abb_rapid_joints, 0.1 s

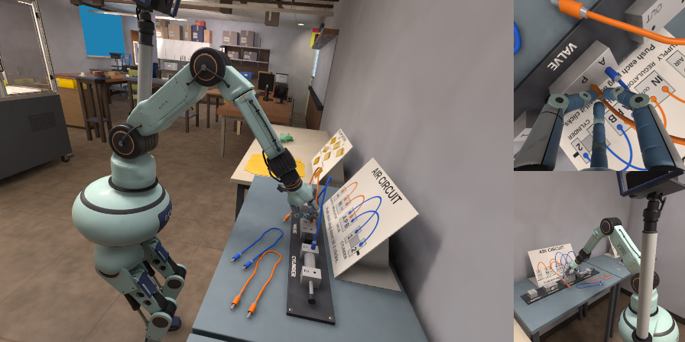R joints 14 35 101 74 17 -94, 620 -98 87, 56 12 -82, 80 16 58, 12, tips 0 -12 145, 13 6 146, -13 7 146. Torso joints 291. Base. Camera 351 -835 572, 7 91 -41, 99 -3 10
MoveAbsJ [14.5,34.7,101.4,74.0,16.9,-93.9], vmax, fine, tool0;
g_MoveTo 11.7;
Set_thumb [0.0,-11.8,145.0];
Set_index [13.5,6.4,145.9];
Set_middle [-13.2,6.9,145.9];
Set_torso [291.4];
Set_base [0.0,0.0,0.0];

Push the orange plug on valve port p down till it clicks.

MoveAbsJ [14.5,34.7,101.4,74.1,17.0,-94.0], vmax, fine, tool0;
g_MoveTo 7.9;
Set_thumb [0.0,-11.2,145.9];
Set_index [10.5,5.8,145.9];
Set_middle [-10.2,5.8,145.9];
